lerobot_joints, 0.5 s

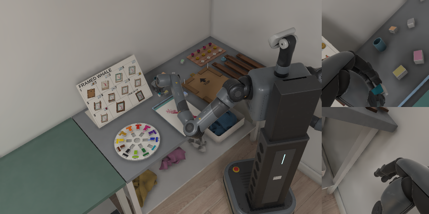R joints -43 21 -41 135 -42 -67 63, 291 -171 729, 1 1 -100, 92 -39 1, 96, tips 17 -13 122, 29 106 123, 6 107 125, -18 107 121. L joints -21 47 29 115 45 -71 15, 419 581 867, 0 0 -100, -93 -36 0, 15, tips 17 -30 123, 25 -63 124, 6 -62 124, -13 -40 60. Torso joints 600. Base. Camera -1047 619 2252, 69 -1 -72, -12 -99 -10
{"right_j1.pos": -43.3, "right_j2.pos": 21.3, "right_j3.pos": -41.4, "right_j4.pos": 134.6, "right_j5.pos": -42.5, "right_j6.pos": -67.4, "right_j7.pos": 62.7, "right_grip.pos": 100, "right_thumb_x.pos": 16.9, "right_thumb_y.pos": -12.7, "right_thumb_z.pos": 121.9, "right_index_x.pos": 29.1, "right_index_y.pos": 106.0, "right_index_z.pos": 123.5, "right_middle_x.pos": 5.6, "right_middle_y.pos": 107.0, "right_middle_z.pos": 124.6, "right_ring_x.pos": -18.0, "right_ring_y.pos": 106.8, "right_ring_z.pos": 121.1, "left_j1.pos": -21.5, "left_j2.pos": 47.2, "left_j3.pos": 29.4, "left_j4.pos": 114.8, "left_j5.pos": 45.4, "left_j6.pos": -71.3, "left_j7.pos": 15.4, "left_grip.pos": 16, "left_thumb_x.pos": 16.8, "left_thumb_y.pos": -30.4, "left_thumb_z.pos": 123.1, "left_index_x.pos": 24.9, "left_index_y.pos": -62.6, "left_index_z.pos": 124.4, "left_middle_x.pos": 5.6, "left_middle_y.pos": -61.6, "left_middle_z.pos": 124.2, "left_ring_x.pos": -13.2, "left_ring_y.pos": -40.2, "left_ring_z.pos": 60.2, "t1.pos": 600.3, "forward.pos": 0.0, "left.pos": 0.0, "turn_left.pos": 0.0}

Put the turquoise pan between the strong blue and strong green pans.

{"right_j1.pos": -43.3, "right_j2.pos": 21.3, "right_j3.pos": -41.4, "right_j4.pos": 134.5, "right_j5.pos": -42.5, "right_j6.pos": -67.3, "right_j7.pos": 62.7, "right_grip.pos": 100, "right_thumb_x.pos": 16.8, "right_thumb_y.pos": -12.7, "right_thumb_z.pos": 121.9, "right_index_x.pos": 29.1, "right_index_y.pos": 105.9, "right_index_z.pos": 123.5, "right_middle_x.pos": 5.6, "right_middle_y.pos": 107.0, "right_middle_z.pos": 124.6, "right_ring_x.pos": -18.0, "right_ring_y.pos": 106.8, "right_ring_z.pos": 121.1, "left_j1.pos": -37.5, "left_j2.pos": 42.8, "left_j3.pos": 51.0, "left_j4.pos": 115.2, "left_j5.pos": 74.9, "left_j6.pos": -74.7, "left_j7.pos": -23.0, "left_grip.pos": 0, "left_thumb_x.pos": 17.9, "left_thumb_y.pos": -44.0, "left_thumb_z.pos": 119.4, "left_index_x.pos": 23.9, "left_index_y.pos": -55.6, "left_index_z.pos": 122.2, "left_middle_x.pos": 5.6, "left_middle_y.pos": -54.9, "left_middle_z.pos": 121.5, "left_ring_x.pos": -13.2, "left_ring_y.pos": -41.2, "left_ring_z.pos": 57.2, "t1.pos": 600.3, "forward.pos": 0.0, "left.pos": 0.0, "turn_left.pos": 0.0}
